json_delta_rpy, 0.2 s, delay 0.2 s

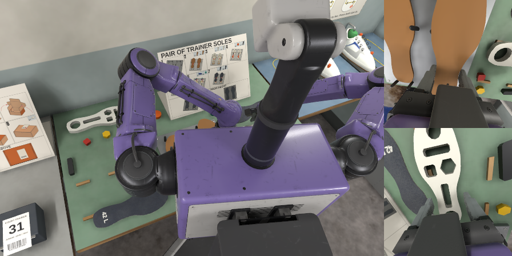R 454 -218 49, 13 4 -99, -95 -29 -13, 75. L 343 -28 74, -1 1 -100, 30 -95 -1, 57. Base. Camera -231 190 968, 60 -10 -79, -10 -99 5

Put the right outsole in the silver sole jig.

{"left": {"position": {"x": -0.2, "y": -0.1, "z": -0.7}, "grip": 0.50}}
